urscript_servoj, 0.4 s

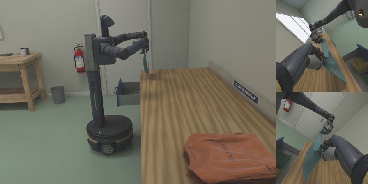R joints 87 55 -76 114 132 -50 -44, 427 -58 1089, -2 43 -90, -2 90 43, 0, tips 16 43 123, 21 57 125, 4 55 124, -13 52 121, -28 53 109. L joints 97 73 -88 114 146 -57 -59, 417 166 1092, 0 -43 -90, -3 90 -43, 3, tips 15 -40 123, 21 -59 125, 4 -57 125, -12 -53 122, -28 -55 109. Torso joints 663. Base. Camera 479 -2319 1490, -5 94 -34, 100 4 -4
servoj([1.5152, 0.9686, -1.3217, 1.9936, 2.3060, -0.8731, -0.7603]) # right
rq_move(255) # right
set_thumb([0.016, 0.043, 0.123]) # right
set_index([0.021, 0.057, 0.125]) # right
set_middle([0.004, 0.055, 0.124]) # right
set_ring([-0.013, 0.052, 0.121]) # right
set_little([-0.028, 0.053, 0.109]) # right
servoj([1.6984, 1.2680, -1.5293, 1.9901, 2.5521, -1.0005, -1.0269]) # left
rq_move(248) # left
set_thumb([0.015, -0.040, 0.123]) # left
set_index([0.021, -0.059, 0.125]) # left
set_middle([0.004, -0.057, 0.125]) # left
set_ring([-0.012, -0.053, 0.122]) # left
set_little([-0.028, -0.055, 0.109]) # left
set_torso([0.663])
set_base([0.000, 0.000, 0.0000])

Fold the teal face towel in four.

set_thumb([0.017, 0.056, 0.118]) # right
set_index([0.021, 0.049, 0.122]) # right
set_middle([0.004, 0.053, 0.123]) # right
set_little([-0.028, 0.054, 0.109]) # right
rq_move(255) # left
set_thumb([0.015, -0.044, 0.122]) # left
set_index([0.020, -0.054, 0.124]) # left
set_middle([0.004, -0.056, 0.124]) # left
set_little([-0.028, -0.056, 0.109]) # left
set_base([0.000, 0.000, 0.0003])
